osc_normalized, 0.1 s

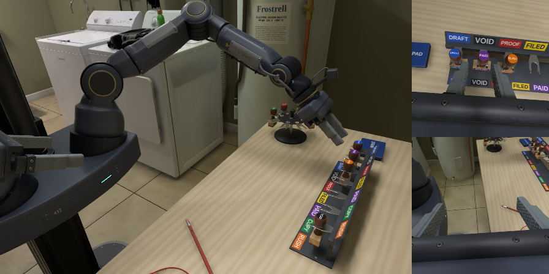R 293 -78 267, 12 88 -45, 99 -11 5, 110. L 667 444 127, 72 -3 -69, -4 -100 0, 36. Camera 745 -271 512, -50 71 -49, 83 55 -6

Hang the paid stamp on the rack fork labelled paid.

[0.000, 0.000, 0.000, 0.000, 0.000, 0.000, -1.00, 0.011, -0.008, -0.011, 0.001, 0.006, -0.006, 0.35]
